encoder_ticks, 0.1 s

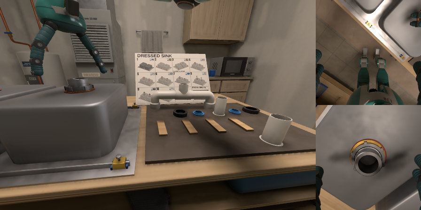R joints 104 48 -69 77 -82 98 134, 545 -131 190, 0 2 -100, -14 99 2, 126, tips 0 -75 146, 12 73 147, -12 73 147. L joints 122 46 -66 77 -68 111 -25, 468 72 349, 0 0 -100, 0 -100 0, 126, tips 0 75 145, 12 -74 147, -12 -74 147. Torso joints 466. Base. Head -46 20. Camera 172 -67 196, 65 -67 -34, -72 -70 0
3229,2598,1263,2926,1116,3163,3578,126,0,-75,146,12,73,147,-12,73,147,3438,2567,1295,2926,1269,3306,1759,126,0,75,145,12,-74,147,-12,-74,147,466,0,0,2048,1526,2275

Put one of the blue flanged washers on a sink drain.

3222,2628,1267,2963,1119,3164,3586,111,0,-64,146,12,62,147,-12,63,147,3438,2567,1295,2926,1269,3306,1759,126,0,75,145,12,-74,147,-12,-74,147,466,0,0,2048,1527,2275
